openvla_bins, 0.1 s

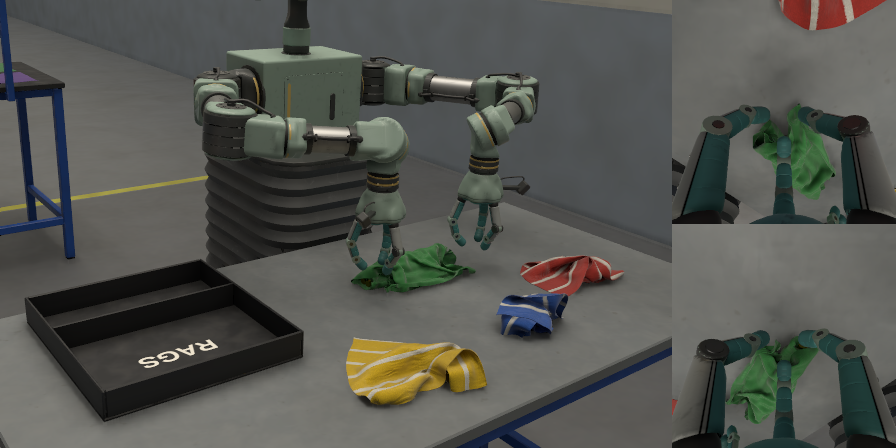R 80 74 1512, -4 94 35, -60 -30 75, 38, tips 0 -27 146, 23 14 147, -23 13 147. L 293 32 1661, -5 94 34, 59 30 -75, 37, tips 0 26 147, 23 -13 146, -24 -14 147. Base. Camera 655, 4 -94 -34

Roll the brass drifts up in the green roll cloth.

133 131 131 128 129 128 68 128 128 128 128 128 128 128 128 128 126 133 126 128 128 128 67 128 128 128 128 128 128 128 128 128 128 128 128
